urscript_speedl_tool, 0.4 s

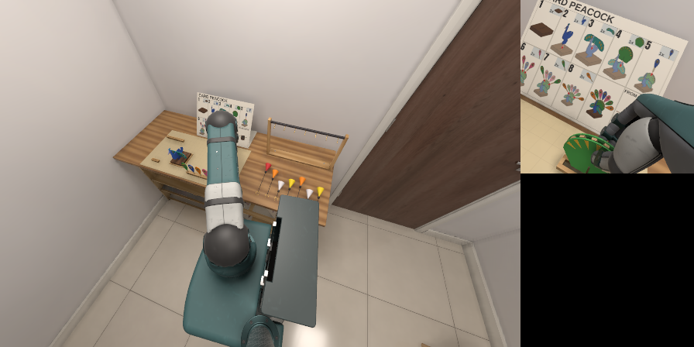R -198 823 825, -36 92 13, 34 -1 94, 5, tips 15 34 124, 21 53 125, 4 54 125. Base. Head -78 54. Camera 1718, 0 81 58, 100 0 0

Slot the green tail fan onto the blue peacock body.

speedl(in_tool([-0.051, -0.078, -0.191, -0.09, 0.04, 0.09]), a=5)
rq_move(255)
set_thumb([0.000, 0.002, -0.001])
set_index([0.001, -0.003, -0.002])
set_middle([0.000, -0.004, 0.001])
set_base([0.000, 0.000, 0.000])
set_head([0.00, 0.00])
